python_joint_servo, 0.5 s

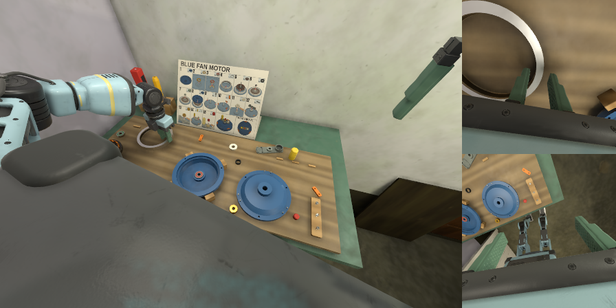R joints 122 32 -70 98 -68 116 -106, 405 -151 432, 0 0 -100, 0 -100 0, 110. L joints 104 69 -115 80 94 -66 8, 449 536 53, -1 0 -100, -2 -100 0, 30. Torso joints 493. Base. Camera 114 35 573, 57 30 -77, 46 -89 0
right.servo_j([2.121, 0.560, -1.227, 1.716, -1.191, 2.017, -1.848])
right.gripper.move(0.110)
left.servo_j([1.808, 1.211, -1.999, 1.399, 1.648, -1.161, 0.148])
left.gripper.move(0.030)
torso.move(0.493)
base.move(0.000, 0.000, 0.000)

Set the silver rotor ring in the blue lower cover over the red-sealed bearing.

right.servo_j([2.119, 0.560, -1.227, 1.716, -1.192, 2.016, -1.849])
left.servo_j([1.807, 1.190, -2.051, 1.380, 1.669, -1.109, 0.142])
